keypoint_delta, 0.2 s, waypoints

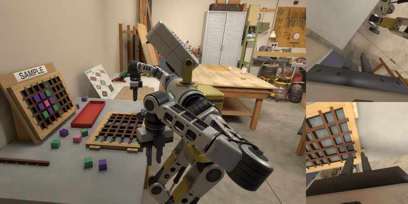R -100 405 1150, 1 100 -1, 7 1 100, 23. L 17 405 531, 0 100 1, 93 0 37, 23. Base. Camera 536, 1 35 94, 100 -3 0

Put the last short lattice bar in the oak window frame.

R511500528502501502502501502 L500500500500500500500500500 B500500500
